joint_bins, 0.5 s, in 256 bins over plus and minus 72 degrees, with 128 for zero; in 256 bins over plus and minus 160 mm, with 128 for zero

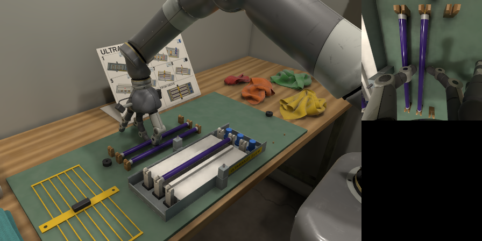R joints 0 55 -1 73 -19 72 -18, 688 -1 44, -16 1 -99, 99 -5 -16, 23, tips 0 -25 176, 30 125 157, 0 22 178, -30 124 157. Torso joints 800. Base. Camera 82 494 565, 60 -63 -50, -72 -69 1

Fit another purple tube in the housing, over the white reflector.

128 128 128 128 128 128 128 0 128 131 128 128 128 128 128 125 127 128 128 128 128 128 128 128
